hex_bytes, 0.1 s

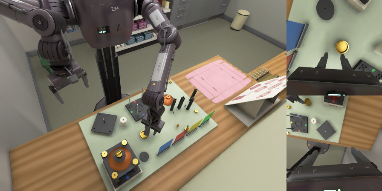R -264 497 401, 0 100 0, -66 0 -75, 110. L 86 773 365, -2 100 0, -86 -2 50, 41. Base. Camera 818, 4 78 62, 100 -6 0

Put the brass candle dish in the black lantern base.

7F47FC7FB80080080000087C8507A78047F4971597800800800
